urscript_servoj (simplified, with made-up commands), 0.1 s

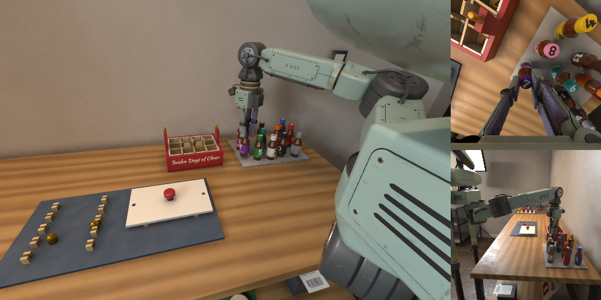R joints 51 107 -82 91 -73 98 12, 752 -31 117, 0 0 -100, 52 -86 0, 20. Torso joints 618. Base. Camera 131 222 418, 83 -24 -50, -26 -97 3
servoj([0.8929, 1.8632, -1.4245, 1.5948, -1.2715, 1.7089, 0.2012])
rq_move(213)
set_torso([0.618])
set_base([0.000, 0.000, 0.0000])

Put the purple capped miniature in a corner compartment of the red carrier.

servoj([0.8341, 1.9117, -1.3858, 1.5461, -1.2281, 1.7585, 0.1712])
rq_move(233)
